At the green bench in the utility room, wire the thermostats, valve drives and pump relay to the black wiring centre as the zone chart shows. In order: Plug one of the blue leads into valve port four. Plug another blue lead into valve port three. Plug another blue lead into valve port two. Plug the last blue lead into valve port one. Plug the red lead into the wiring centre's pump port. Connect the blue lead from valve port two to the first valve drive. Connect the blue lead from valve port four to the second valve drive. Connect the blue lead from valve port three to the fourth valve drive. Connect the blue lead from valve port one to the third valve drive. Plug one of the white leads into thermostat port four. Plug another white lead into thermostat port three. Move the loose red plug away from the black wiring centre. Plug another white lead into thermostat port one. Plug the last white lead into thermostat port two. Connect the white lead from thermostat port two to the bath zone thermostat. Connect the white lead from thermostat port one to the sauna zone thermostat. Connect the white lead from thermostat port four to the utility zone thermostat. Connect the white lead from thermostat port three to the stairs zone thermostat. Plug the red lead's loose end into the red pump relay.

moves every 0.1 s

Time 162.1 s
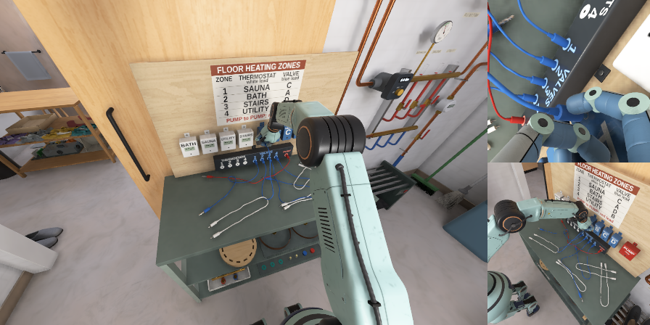C542 R529623430488591541474458587020t500527600i513499632m487498632e541545321

hold
R499501504
hold
Rt500501501i507504503m492504503
Rt500501502i509508505m490508505
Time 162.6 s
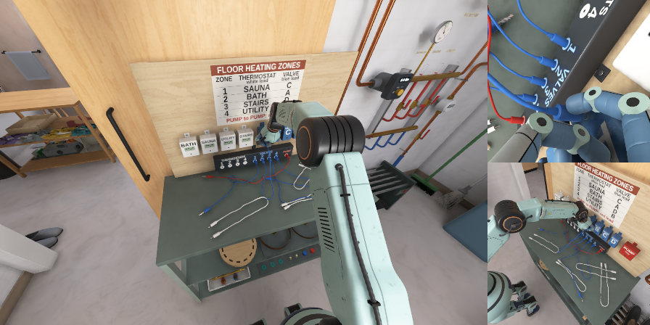C542 R528623431488590541474457587020t500528600i513499632m487499632e541545322

Ri510514508m490514508
Ri510513507m491513507
Rt500498498i504506505m497506505
Ri502501504m498505504
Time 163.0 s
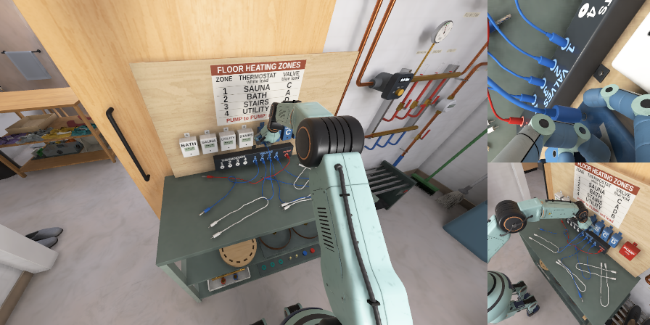C542 R528624431488590541474457587036t500528602i524512640m478508639e541546322

Rt500499498i500498503m500505504
Rm500506504
Ri499498501m499507504
Rt500501501i500499500m496509504
Rt500501502m494509503
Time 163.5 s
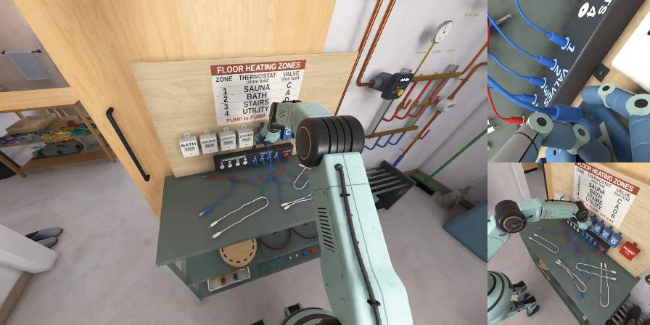C542 R528624431488590541474457587037t500528600i524510643m477511645e541545322

Rt500501502m493509500
Rt500501502m494507498
R501500501m494506498
R502498497499500500500t500500501m494506498
R504496493498500499500m493505500
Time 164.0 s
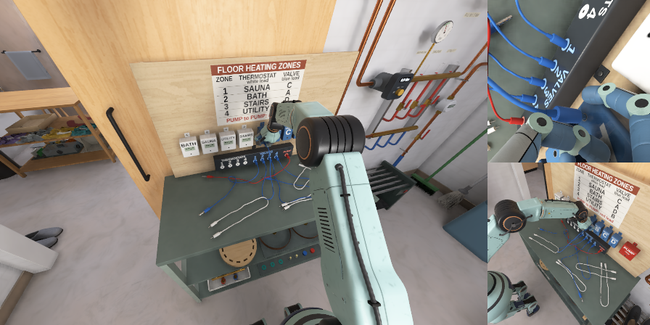C542 R528624430488590541474457587038t500529602i524510643m477511642e541545321

R505495490497500499500m494503501
R504495489497500499500i499501500m500499503
R503496489i498501502m507496502
R503497489498501500500i498502502m507497502
